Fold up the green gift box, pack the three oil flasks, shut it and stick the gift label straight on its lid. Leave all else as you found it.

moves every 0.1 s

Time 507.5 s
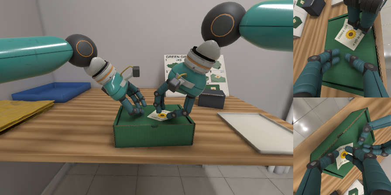C518 R514540336467588533425454548014t500484646i512515647m488515647e595493275 L497543348557575534503539408010t500514645i512486646m488486646e411506275 E500518

R494497503498500495500t500507497
R495498503499500497500
hold
hold
R495499503498499497500
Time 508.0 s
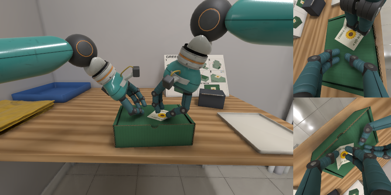C518 R513540336473591531423460550014t500484646i512515647m488515647e592492277 L497543348557575534503539408010t500514645i512486646m488486646e411506275 E500518

R494498503497499494500
R493498504496500493500t500506497
R493498504496500493500
R494499503497499494500 Lt500513504
R495499502498499495500
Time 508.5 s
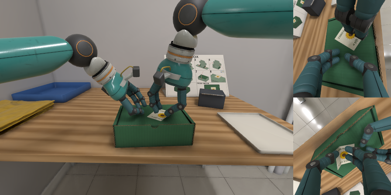C518 R512540337485596523419474552014t500484645i512515647m488515647e583488282 L497543348557575534503539408010t500514645i512486646m488486646e411506275 E500518

R495499502
R496499502500500499500t500506498
hold
Rt500501500
Rt500499501
